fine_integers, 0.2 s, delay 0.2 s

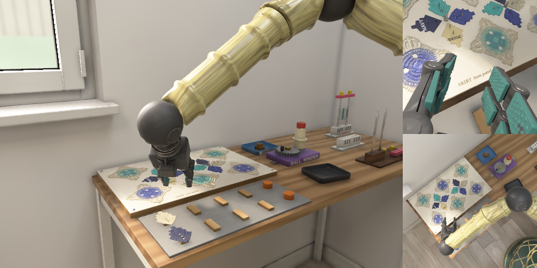R 813 -3 85, 29 -61 -74, -90 -43 0, 47. Base. Camera 388 571 390, 51 -82 -27, -85 -53 0
81262,-288,8452,22107,-13967,8515,4679,0,0,0

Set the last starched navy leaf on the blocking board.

77881,4498,8133,24592,-10867,9425,4680,-19,0,-1
